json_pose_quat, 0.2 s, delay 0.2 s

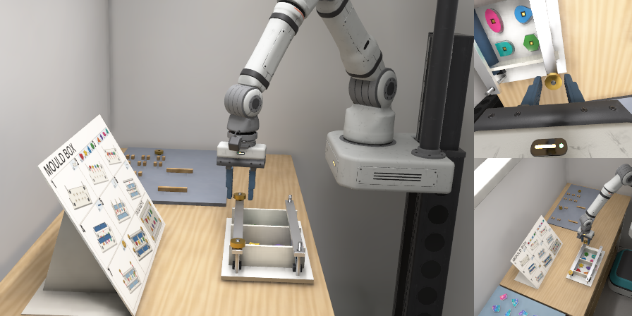R 431 381 80, 0 0 -100, 100 -10 0, 39. Base. Camera 431 1721 537, 1 -96 -27, -100 -2 4
{"arm": {"position": [0.431, 0.381, 0.080], "rotation": [0.000, -0.740, -0.672, 0.002], "gripper": 0.039}, "base": [0.000, 0.000, 0.000]}

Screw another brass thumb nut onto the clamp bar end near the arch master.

{"arm": {"position": [0.433, 0.379, 0.097], "rotation": [0.000, -0.741, -0.672, 0.002]}}
